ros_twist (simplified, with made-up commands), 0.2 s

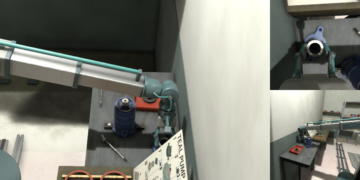R 917 -113 11, 0 -34 -94, -100 0 0, 50. Base. Camera 745 -977 1252, 3 68 -73, 100 0 4

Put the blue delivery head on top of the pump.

twist: {linear: {x: 0.001, y: 0.001, z: 0.008}, angular: {x: 0.00, y: 0.00, z: 0.00}}
gripper: {position: 0.041}
cmd_vel: {linear: {x: 0.000, y: 0.000}, angular: {z: 0.00}}
